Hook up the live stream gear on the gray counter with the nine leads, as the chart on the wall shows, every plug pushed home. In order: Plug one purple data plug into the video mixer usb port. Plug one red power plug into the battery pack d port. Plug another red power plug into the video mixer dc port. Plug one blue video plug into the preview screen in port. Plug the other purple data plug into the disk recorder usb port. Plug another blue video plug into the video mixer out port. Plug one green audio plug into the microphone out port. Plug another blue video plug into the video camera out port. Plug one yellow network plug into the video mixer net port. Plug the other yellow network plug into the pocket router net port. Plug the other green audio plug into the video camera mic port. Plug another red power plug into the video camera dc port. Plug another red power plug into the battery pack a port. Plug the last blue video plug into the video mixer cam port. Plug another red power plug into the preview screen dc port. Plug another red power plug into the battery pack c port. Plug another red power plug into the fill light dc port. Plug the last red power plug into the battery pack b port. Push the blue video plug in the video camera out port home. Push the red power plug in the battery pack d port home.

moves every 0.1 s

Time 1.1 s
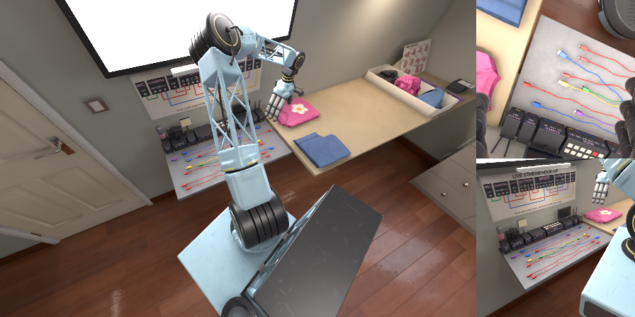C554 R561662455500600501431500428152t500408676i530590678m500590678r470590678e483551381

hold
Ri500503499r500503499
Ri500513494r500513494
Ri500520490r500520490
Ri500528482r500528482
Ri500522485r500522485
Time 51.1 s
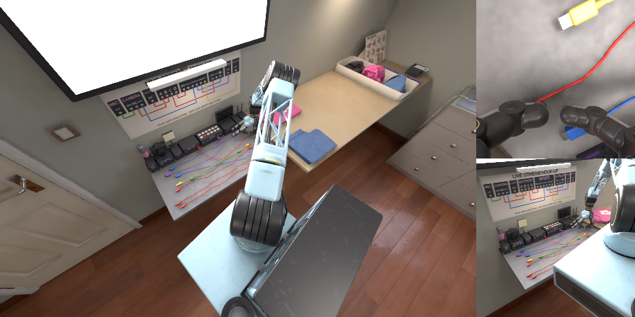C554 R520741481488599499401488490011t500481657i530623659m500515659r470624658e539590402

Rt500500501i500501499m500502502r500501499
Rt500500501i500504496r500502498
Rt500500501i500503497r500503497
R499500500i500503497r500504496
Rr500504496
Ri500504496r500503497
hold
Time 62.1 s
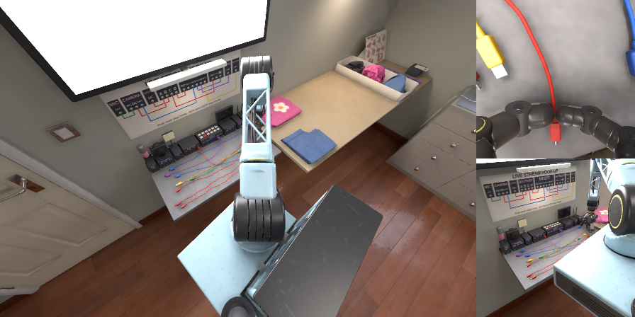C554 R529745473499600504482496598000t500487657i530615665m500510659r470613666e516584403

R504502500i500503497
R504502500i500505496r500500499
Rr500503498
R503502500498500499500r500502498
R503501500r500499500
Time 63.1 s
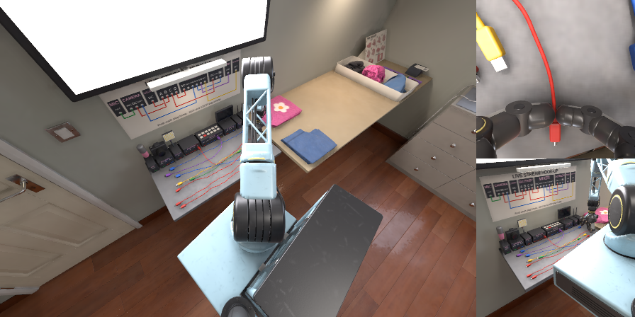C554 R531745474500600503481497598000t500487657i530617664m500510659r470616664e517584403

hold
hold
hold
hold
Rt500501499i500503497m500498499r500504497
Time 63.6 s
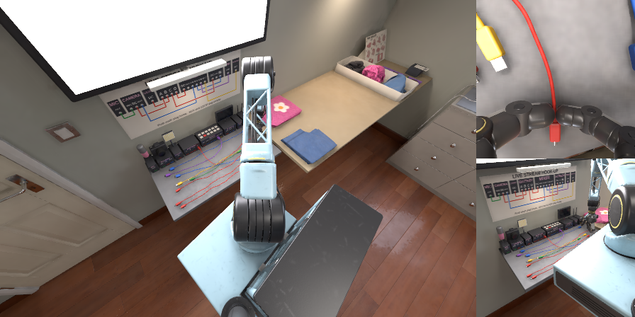C554 R531745474500600504481496598000t500487657i530616664m500510659r470616664e517584403

Rt500499500i500505496m500501500r500505496
Rt500497501m500504501
Rt500496501m500505502
Ri500505495r500503497
Ri500504496m500502501r500504497
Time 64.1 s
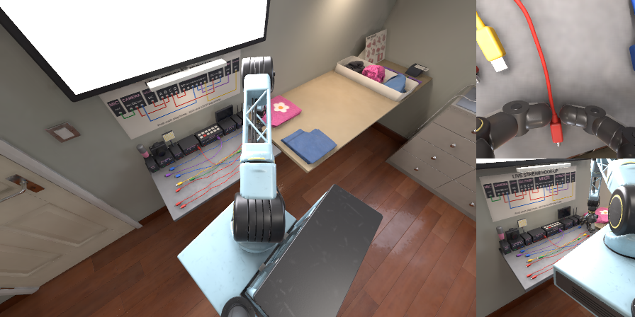C554 R531745474500600503481497598008t500484658i530621661m500515660r470619662e517584403

Ri500504496m500501500r500505496
Rr500506495
Rr500505495
Rt500499501r500506494
Rr500506493
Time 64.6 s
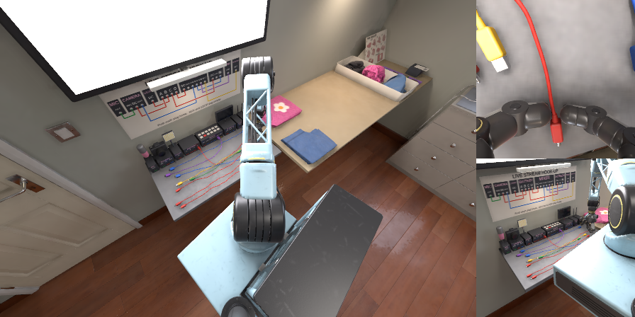C554 R531745474500600503481497598009t500483658i530621661m500515660r470621660e517584403

R501500501t500502500i500504496m500497500r500506495
R503501501499501500500t500505500m500495500r500504497
R505501501499502500500m500495500r500503498
R506501502t500504500m500495500
R506501503t500504500m500499500
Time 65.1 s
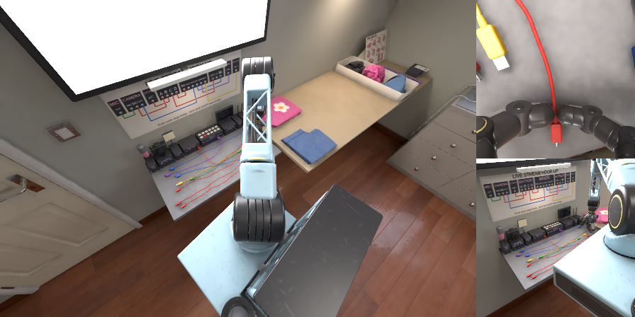C554 R531745474500600502479498598001t500487658i530620661m500511661r470622659e518585403

R506501503t500501500r500502498
R506502502t500502498i500504496m500494497r500501499
R506502502t500506496i500501500m500487493r500495504
Rt500510494i500497503m500482489r500492506
R506501502t500509494i500494505
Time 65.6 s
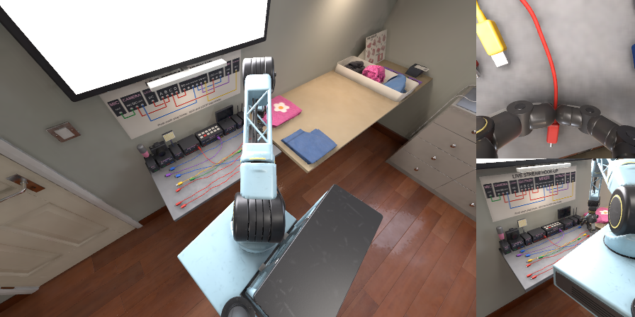C554 R532745474500600503478497598000t500488657i530618662m500509660r470617663e518585403

R506501501t500507496i500492506m500488493r500492506
R506501501t500505497i500494504m500491495r500492505
Rt500502499i500498502m500495498r500492505
Rr500495504
Ri500498501r500498501
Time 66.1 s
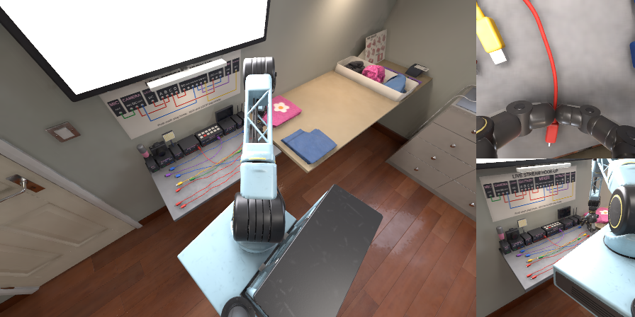C554 R532745474500600504478496597000t500487658i530616665m500509660r470613666e519585403

Ri500501499r500500501
hold
R500491498i500499501r500501500
R494476496i500498501r500502498
R485465491498500500500r500504497
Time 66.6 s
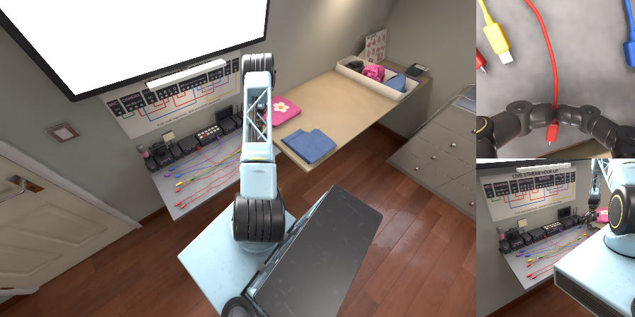C555 R530739473500600503480497598000t500487658i530614665m500509660r470614666e517581401

R476463484499492500500
R469469481499482500500r500499500
R466476480499475500500r500501499
R466484478499470500500
R467489478499469500500r500499501
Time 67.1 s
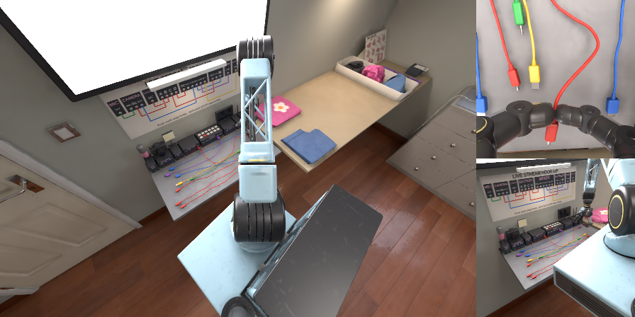C554 R515727463499600502445498583000t500487658i530614665m500509660r470618663e513565395

R469493480499468500500r500498502
R469496483500468500500r500498501
R468498485500469500500r500501499
R467500486500469500500r500503498
R467500487500469501500
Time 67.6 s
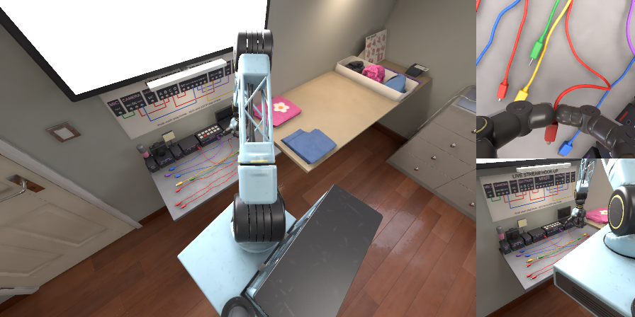C554 R499725455499600502409498541000t500487658i530614665m500509660r470615665e510560392

R467500489500469501500
R465500491500469501500
R462501493500468501500
R460502495501469501500
R460503496501469501500
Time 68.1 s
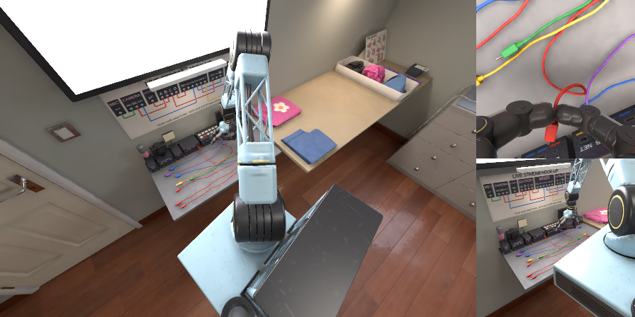C554 R480726451497600502401497488000t500487658i530614665m500509660r470619662e508560392

R458504493501469501500
R458505490501469501500
R460506487501472501500
R463508486501475500500
R463513487500483500500
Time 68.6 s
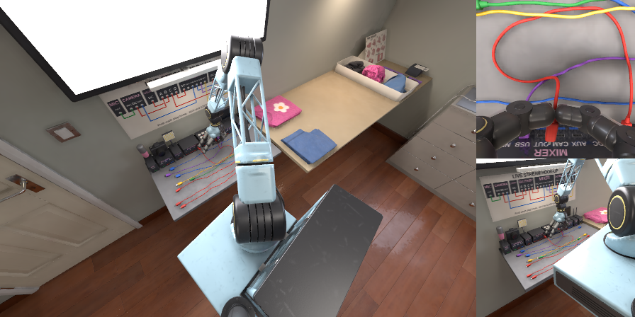C554 R460729446496600502419498442000t500487658i530614665m500509660r470619662e502564393

R461518489500492500500
R465522494r500499501
R473523499
R485517501i500498502r500498502
R495508501i500496503
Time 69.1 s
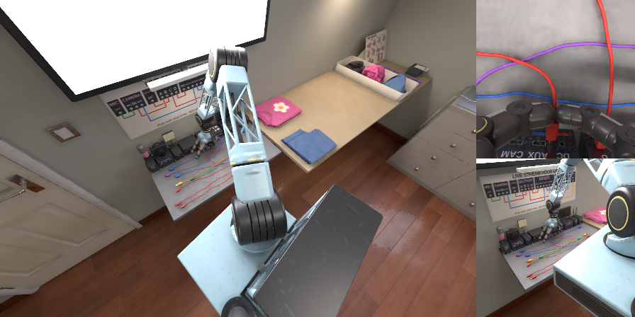C555 R447739444496600501421498439000t500487658i530614666m500509660r470618663e490572396

R499501500r500498501
Ri500496502r500499501
Ri500497502r500498501
R499500498501499501500r500496503
R497500492502497501500r500498501
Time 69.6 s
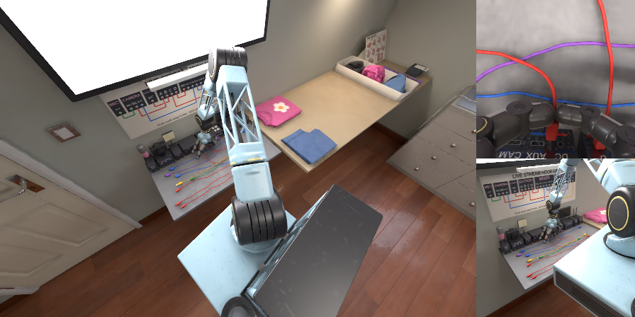C554 R447739443495600502421497438000t500487658i530609669m500509660r470611668e490573396

R496500489502496501500
R496500491502497501500
hold
hold
hold
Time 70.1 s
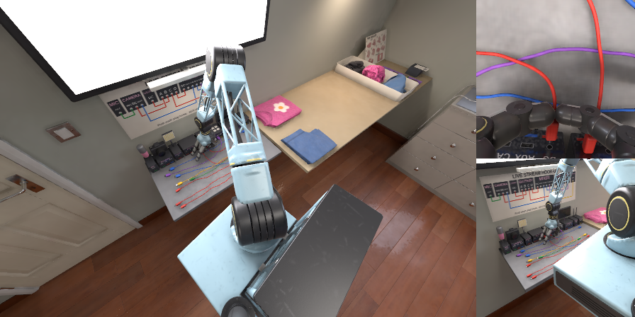C554 R446739441494600504423498436000t500487658i530608669m500509660r470609669e488571395

R499500501499500499500
R498500503
R496500506
R495500507
hold
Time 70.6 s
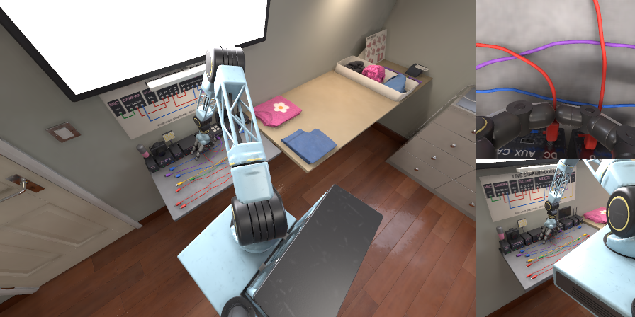C554 R444739443495600503423498436000t500487658i530608669m500509661r470609669e488572395

R498500502
hold
Ri500501499r500507495
Ri500502498
R498499503i500504498r500508494
R496499505i500504497
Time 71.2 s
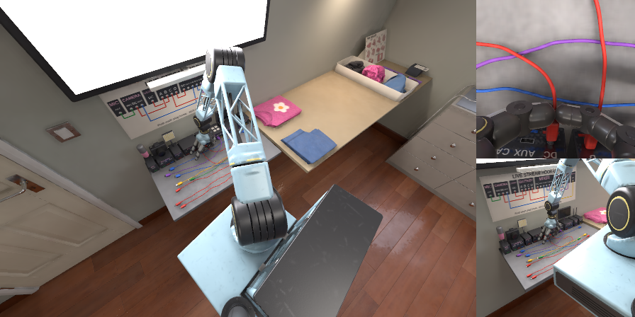C554 R444739443495600503423498436000t500487658i530610668m500509661r470615665e488572395

R494499506i500503498
R494498507i500502498r500503497
R494498506t500504498
R494498506i500501500m500494497r500502498
R494499507t500505497i500498501m500493496r500503498
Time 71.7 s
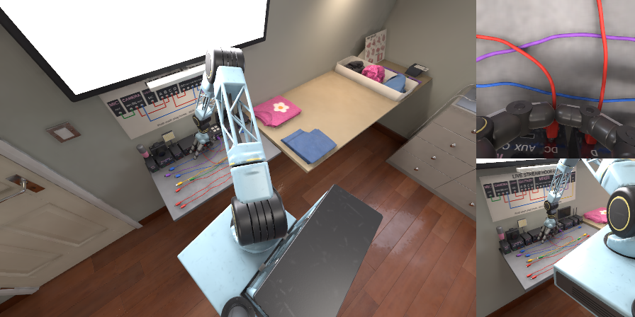C554 R443739444495600503423498436000t500487658i530615665m500509660r470614666e487573396

R494499508i500496502m500492496r500503498
R493499508
R495499506500499500500t500506497i500497502m500491495r500501499
R494499507t500507496i500497502m500490494r500499500
hold
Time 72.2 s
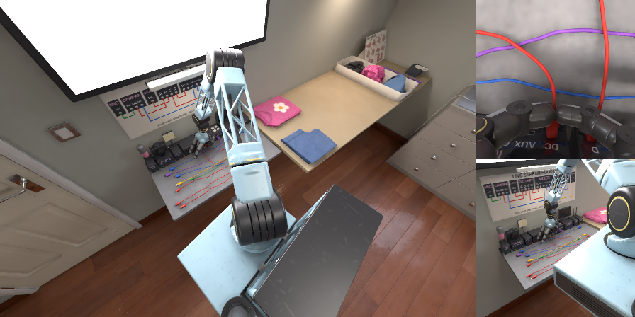C554 R442739445496600502424498436000t500487658i530609668m500509660r470615665e487574396

Ri500496503m500488494r500496503
Rt500508496i500496503m500488493r500492505
Rt500508495i500495503m500487492
R495499506
R497499503t500509494i500496502m500486491r500494503
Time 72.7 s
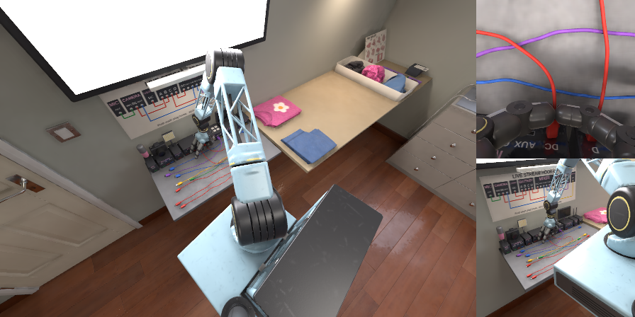C554 R442739445496600502424498436000t500487658i530603672m500509660r470607670e487574396

R499498500t500510494i500496502m500485491r500493504
R500498499
R501499498t500511494i500496502m500484490r500494503
R501499498t500511493i500496502m500483489r500495502
hold
R501499498t500512493i500497502r500497501
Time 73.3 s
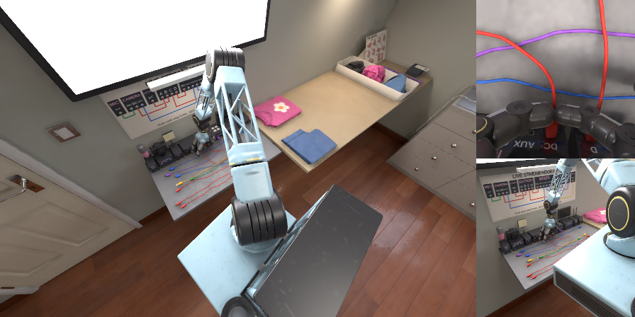C555 R443739445495600503424498435000t500487658i530597675m500508660r470596675e488573395

hold
hold
R500500500
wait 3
Ri500499500r500499501
R501499499t500509494i500504498m500486491r500504499
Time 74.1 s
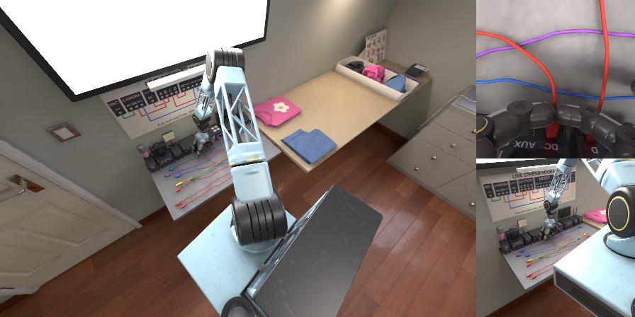C554 R442739445495600503424498435000t500487658i530595676m500509660r470595676e488573396

R502499498t500502497i500515491m500496496r500514493
R502499497t500495499i500517491m500506499r500525484
Rt500493500i500525483m500508500r500523485
Rt500493500i500517488m500510501r500517487
Rt500496500m500506501
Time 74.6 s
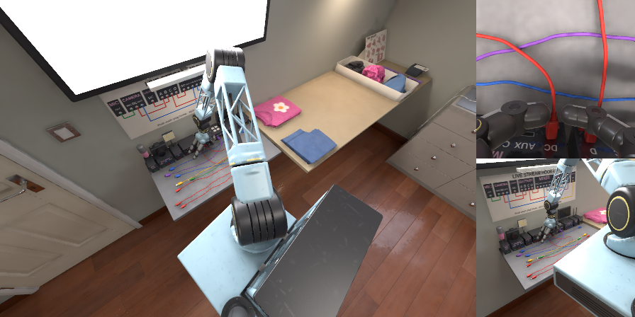C554 R443739444495600503424498435012t500481658i530622660m500516660r470622659e488573395

Ri500505496m500502500r500503497
Rr500503497
R500499499r500503497
Rr500503497
R501495498r500503497
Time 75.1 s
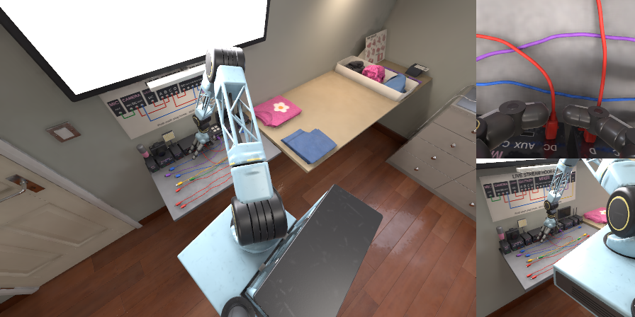C554 R443738444495600503424498435014t500480657i530625657m500517660r470619662e488572395

R502491497r500503497
R503484496
R504481494r500503497
R504484496r500503497
hold
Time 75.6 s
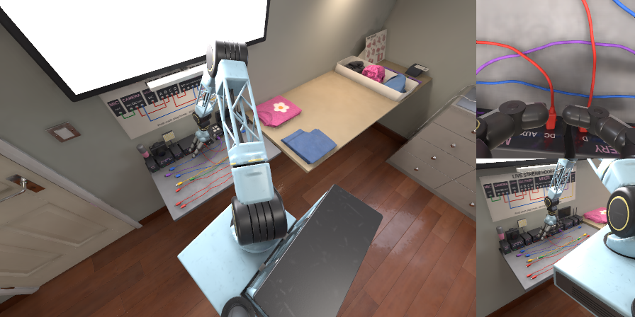C554 R445731442495600503424498435014t500480657i530625657m500517660r470616664e490566393

R501499500
Rr500506495
Rr500506495
hold
Rr500505496
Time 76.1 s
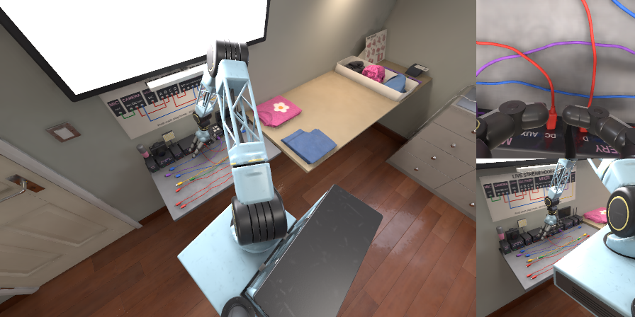C554 R445731442495600503424498435014t500480657i530625657m500517660r470618663e490566393

R499500500r500505496
Rr500505496
Rr500504496
Rr500503497
hold
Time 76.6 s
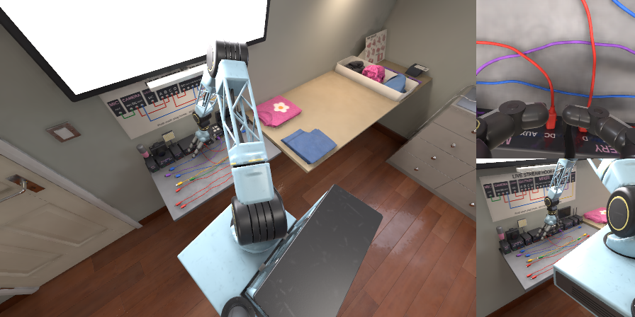C554 R445731442495600503424498435014t500480657i530625657m500517660r470624658e490566393

hold
R512494508t500497500m500502500
R524487517t500494500m500506500
R537482527501500501500t500491500m500509500
R540482530501500501500t500489500m500511500
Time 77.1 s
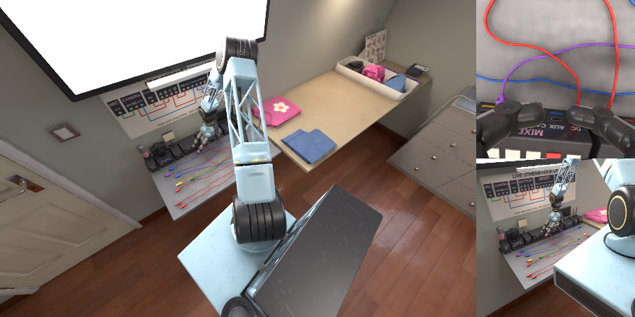C554 R455726449495600504424498435026t500475657i530625657m500524660r470624657e498564393

R543484532502499501500t500488502m500512500
R544485532502499501500t500487505m500512504
R546487533502499501500t500487510m500512510
R545489534502499501500t500487514m500508512
R546492534502499501500t500488514m500507512
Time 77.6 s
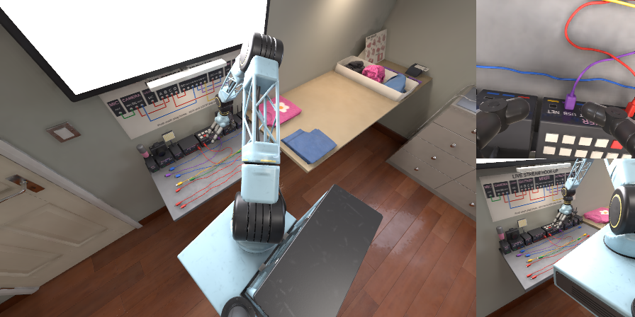C554 R477719466493600507425499433061t500456669i530625657m500541671r470624657e517564394

R546494534503500501500t500488510m500511509
R545497535503500502500t500490505m500512506
R542499537
R538502537502499501500
R531503536
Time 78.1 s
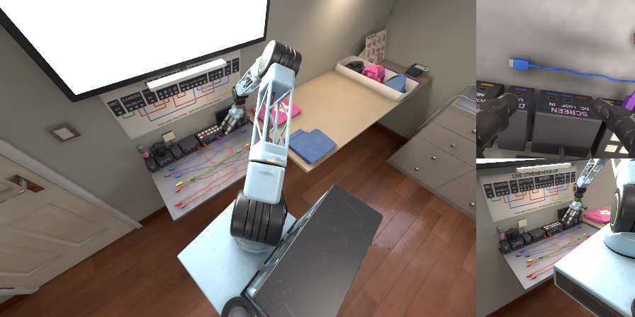C555 R498719484491599510426500433086t500444677i530625657m500553678r470624657e534572396

R525504531
R518504525
R510503515
hold
hold
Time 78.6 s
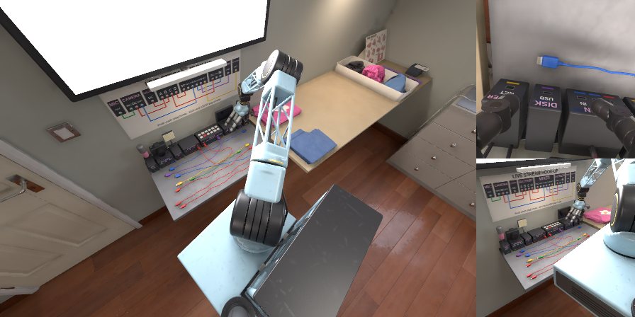C554 R505720493491599510426500433085t500444676i530625657m500553678r470624657e538581399

hold
hold
R500517499496501496500
R499534498493501492500
R497545498492501492500
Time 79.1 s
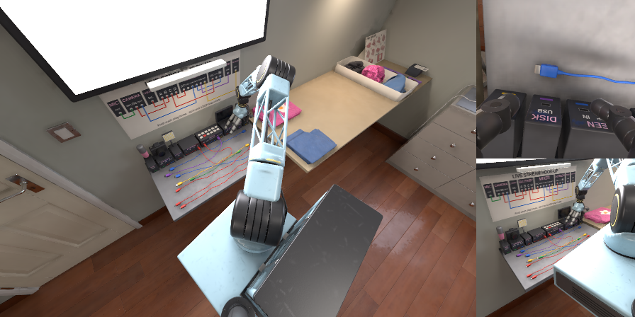C555 R505728492497600504426501433085t500444676i530625657m500553678r470624657e534586401

R498539499495500494500
R501523499498500497500
hold
R500500500
hold
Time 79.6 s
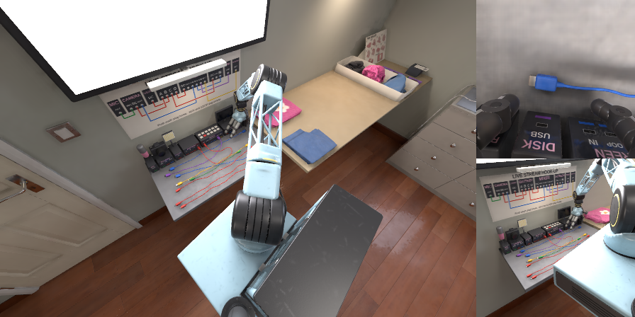C554 R504737492500600501426501433085t500444676i530625657m500553678r470625657e529595405

hold
R500501500
R500503500499501500500
R500506500
R500507500
R500499500
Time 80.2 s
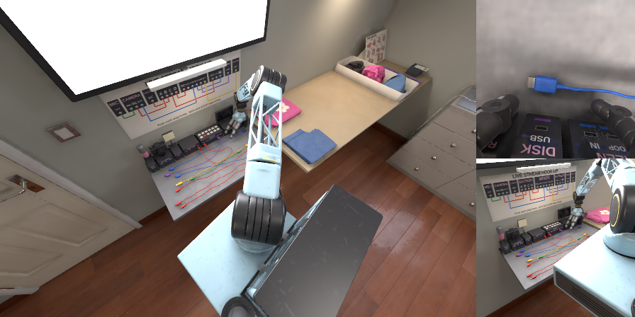C554 R505738492500600500425500433085t500444676i530625657m500553678r470626656e529596405

Rr500498502
hold
hold
hold
hold
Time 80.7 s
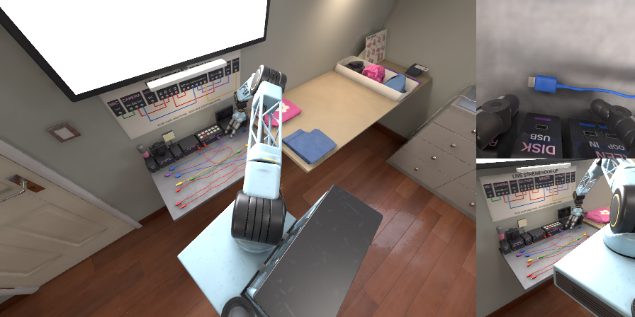C554 R505737492500600501426501433085t500444676i530625657m500553678r470625657e529596405

R501488497
R503475495
R503465497
R500467499r500501499
R497471503
